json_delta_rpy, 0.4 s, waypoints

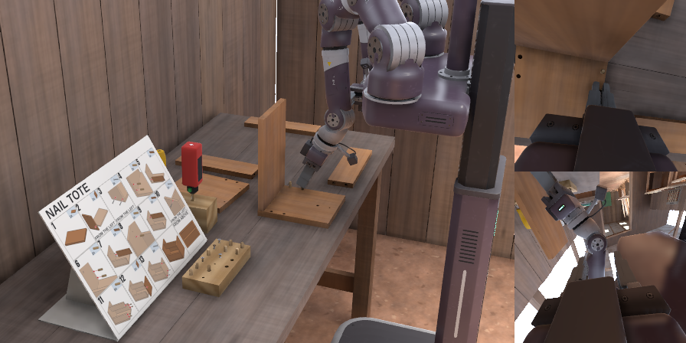R 206 -120 995, 0 100 -1, -100 0 -2, 49. L 318 15 803, 43 0 -90, -1 -100 0, 6. Base. Camera -203 1730 1663, 33 -85 -42, -93 -36 0

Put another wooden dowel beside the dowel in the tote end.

{"right": {"position": {"x": 0.6, "y": -0.3, "z": -0.1}, "rotation": {"roll": -0.1, "pitch": 0.0, "yaw": 0.0}}, "left": {"position": {"x": 0.2, "y": -1.0, "z": -3.7}, "rotation": {"roll": 0.0, "pitch": 0.2, "yaw": -0.1}, "grip": 0.00}}
